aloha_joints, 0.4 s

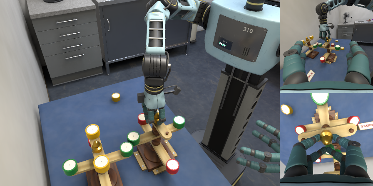R joints 113 1 -128 59 -50 73 161, 563 -21 229, 1 1 -100, 45 89 2, 23, tips 18 -20 131, 19 20 131, -19 6 126, -19 -5 126. L joints 24 52 -4 82 136 -86 8, 498 278 331, 16 -99 -7, -98 -15 -13, 112, tips 19 66 131, 19 -66 131, -19 -66 131, -19 66 131. Torso joints 739. Base. Camera 955 352 808, -51 -57 -65, -74 67 -1
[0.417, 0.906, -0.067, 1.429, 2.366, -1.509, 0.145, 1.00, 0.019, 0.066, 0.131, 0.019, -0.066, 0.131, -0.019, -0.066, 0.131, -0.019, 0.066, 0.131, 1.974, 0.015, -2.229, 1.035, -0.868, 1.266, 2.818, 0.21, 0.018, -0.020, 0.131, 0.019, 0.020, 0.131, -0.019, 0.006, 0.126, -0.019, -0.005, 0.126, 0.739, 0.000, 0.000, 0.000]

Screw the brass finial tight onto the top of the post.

[0.416, 0.906, -0.067, 1.430, 2.366, -1.508, 0.145, 1.00, 0.019, 0.066, 0.131, 0.019, -0.066, 0.131, -0.019, -0.066, 0.131, -0.019, 0.066, 0.131, 1.972, 0.014, -2.225, 1.029, -0.869, 1.273, 2.799, 0.22, 0.018, -0.022, 0.131, 0.019, 0.022, 0.131, -0.019, 0.008, 0.126, -0.019, -0.007, 0.126, 0.739, 0.000, 0.000, 0.000]
